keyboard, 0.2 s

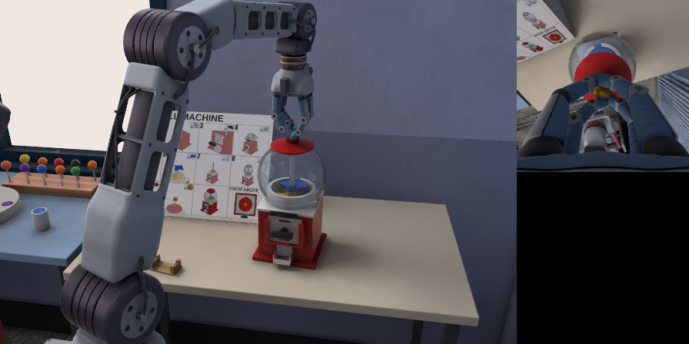R 74 405 1134, 0 100 0, 88 0 -48, 0, tips 19 -7 146, 18 -2 142, -18 9 146, -18 3 142. Base. Camera 728, -1 41 91, 100 1 0

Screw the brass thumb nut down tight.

> e13
